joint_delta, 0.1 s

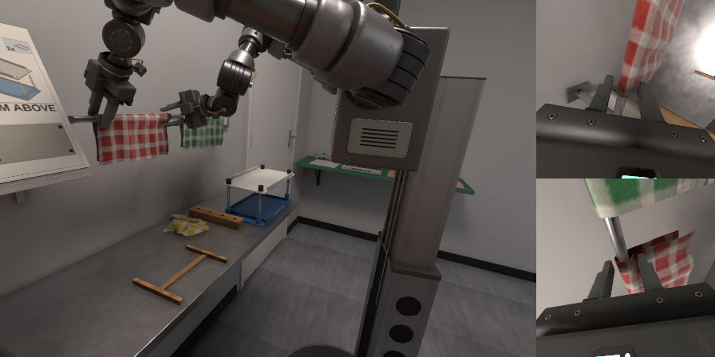R joints 118 -12 -130 104 -73 -49 127, 652 -19 421, 95 1 -30, -30 6 -95, 37. L joints 109 27 -100 85 -67 -7 46, 699 195 424, 52 -11 -85, -83 18 -53, 38. Torso joints 868. Base. Camera 151 754 487, 19 -94 -28, -97 -22 7

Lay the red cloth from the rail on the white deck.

R500500500499500500499497 L500500500500500500500496 B500500500
